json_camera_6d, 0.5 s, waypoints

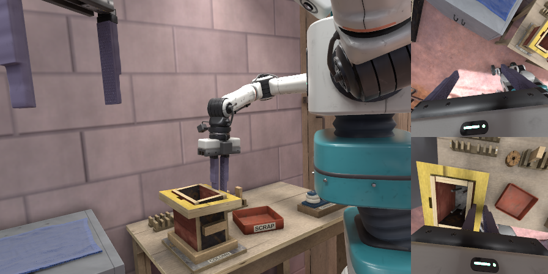R 43 170 857, 0 100 9, 85 -4 53, 20. L -167 -52 355, 6 99 12, 37 -14 92, 128. Base. Camera 431, -6 -99 -12
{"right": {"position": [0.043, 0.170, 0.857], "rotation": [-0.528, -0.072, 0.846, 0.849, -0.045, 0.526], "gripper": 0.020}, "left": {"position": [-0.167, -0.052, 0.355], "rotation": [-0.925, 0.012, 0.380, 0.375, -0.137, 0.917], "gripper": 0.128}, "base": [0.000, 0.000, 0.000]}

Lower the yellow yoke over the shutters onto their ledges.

{"right": {"position": [0.045, 0.199, 0.860], "rotation": [-0.527, -0.074, 0.846, 0.850, -0.030, 0.527], "gripper": 0.000}, "left": {"position": [-0.167, -0.052, 0.355], "rotation": [-0.925, 0.011, 0.380, 0.375, -0.137, 0.917], "gripper": 0.128}, "base": [0.000, 0.000, 0.000]}
